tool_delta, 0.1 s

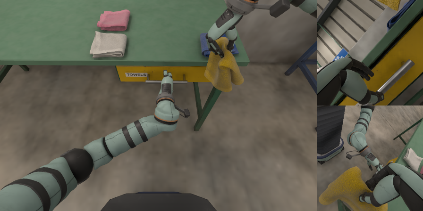R 182 299 356, 42 91 0, -91 42 0, 7, tips 12 22 105, 18 41 105, 4 42 106. L 35 497 411, -1 71 71, 0 71 -71, 39, tips 13 -14 105, 18 -65 106, 4 -65 106. Base. Head 0 45. Camera 1253, 0 86 52, 100 0 0

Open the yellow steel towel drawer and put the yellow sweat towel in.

R500500500500500500493t505536484i497481489m501488493 L499500511500500500501t500500500i500500500m500500500 E500501
